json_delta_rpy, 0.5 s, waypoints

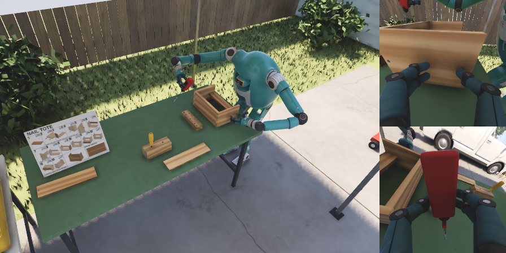R 585 -173 230, 14 88 -46, 91 8 41, 35, tips 0 -26 145, 12 26 146, -12 26 146. L 349 176 74, 10 -96 -25, -99 -10 -4, 50, tips 0 34 145, 12 -33 146, -12 -33 146. Base. Camera 1548 1187 1359, -44 -58 -68, -82 56 5

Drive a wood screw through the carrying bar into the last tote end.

{"right": {"position": {"x": -27.4, "y": -72.8, "z": -14.5}, "rotation": {"roll": -22.7, "pitch": -17.2, "yaw": 21.2}, "grip": 0.16, "thumb": {"thumb_x": 0.0, "thumb_y": 38.7, "thumb_z": -20.5}, "index": {"index_x": 0.0, "index_y": -32.8, "index_z": -14.8}, "middle": {"middle_x": 0.0, "middle_y": -32.9, "middle_z": -14.0}}, "left": {"position": {"x": -0.2, "y": 0.1, "z": 0.1}, "thumb": {"thumb_x": 0.0, "thumb_y": 0.2, "thumb_z": -0.4}, "index": {"index_x": 0.0, "index_y": -0.9, "index_z": 0.0}, "middle": {"middle_x": 0.0, "middle_y": -0.3, "middle_z": 0.0}}, "base": {"forward": -0.1, "left": -0.1, "turn_left": 0.0}}
